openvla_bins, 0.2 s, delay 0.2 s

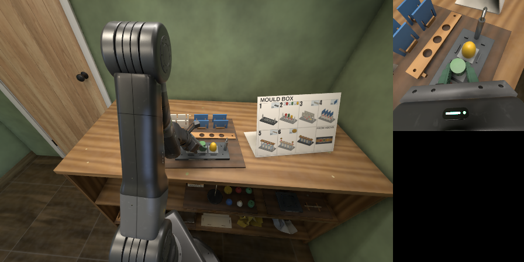R 27 76 790, 58 30 76, 53 56 -63, 32. Base. Head -34 42. Camera 1489, 0 -74 -67

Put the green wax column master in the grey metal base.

128 128 128 128 128 128 103 128 128 128 128 128
